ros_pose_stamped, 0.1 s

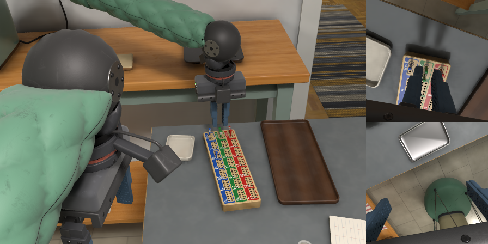R 634 95 246, 0 0 -100, 0 -100 0, 110. L 712 605 59, 0 0 -100, 96 29 0, 14. Camera 799 -200 626, -18 80 -57, 98 18 -5
right_pose: {position: {x: 0.6343, y: 0.0952, z: 0.2458}, orientation: {x: 1.000, y: 0.000, z: -0.001, w: 0.001}}
right_gripper: {position: 0.1100}
left_pose: {position: {x: 0.7122, y: 0.6049, z: 0.0586}, orientation: {x: -0.594, y: -0.804, z: 0.002, w: 0.001}}
left_gripper: {position: 0.0141}

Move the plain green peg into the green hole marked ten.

right_pose: {position: {x: 0.6342, y: 0.0951, z: 0.2459}, orientation: {x: 1.000, y: 0.000, z: 0.000, w: 0.001}}
left_pose: {position: {x: 0.7112, y: 0.6060, z: 0.0489}, orientation: {x: -0.594, y: -0.804, z: 0.001, w: 0.001}}
